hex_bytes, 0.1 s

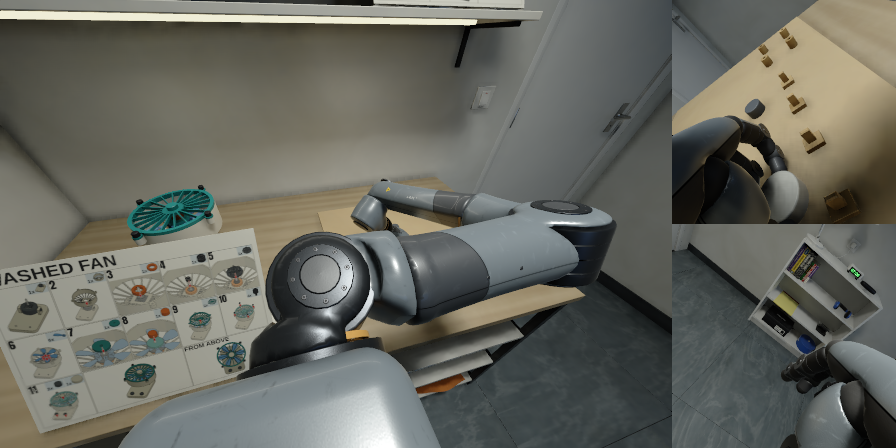R 438 276 -252, 0 100 0, 97 1 25, 96, tips 17 -13 122, 29 106 123, 6 107 125, -18 107 121. L 187 534 474, 2 100 0, -93 1 -37, 21, tips 16 -20 107, 26 -72 109, 6 -44 67, -13 -41 60. Base. Head 76 40. Camera 544, 0 64 77, 100 0 0

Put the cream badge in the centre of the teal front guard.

8008008008008008000008008008008008008008008008008008008007E9829797800800800EED8008008008008008008008007F48007F97F4800800800800800
